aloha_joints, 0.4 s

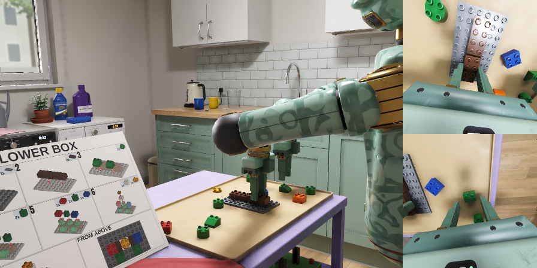R joints 96 45 -100 115 -127 94 41, 443 -179 62, 1 1 -100, 4 -100 -1, 48. L joints 86 12 -91 93 108 -105 -72, 457 -3 41, 1 0 -100, -12 -99 0, 31. Torso joints 272. Base. Camera -2 983 401, 55 -82 -16, -83 -55 -3
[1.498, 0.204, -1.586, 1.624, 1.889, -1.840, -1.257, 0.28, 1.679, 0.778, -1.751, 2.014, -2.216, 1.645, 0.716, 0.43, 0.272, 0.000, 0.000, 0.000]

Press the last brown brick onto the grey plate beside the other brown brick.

[1.478, 0.203, -1.586, 1.610, 1.863, -1.827, -1.273, 0.19, 1.679, 0.777, -1.751, 2.012, -2.216, 1.644, 0.715, 0.43, 0.272, 0.000, 0.000, 0.000]
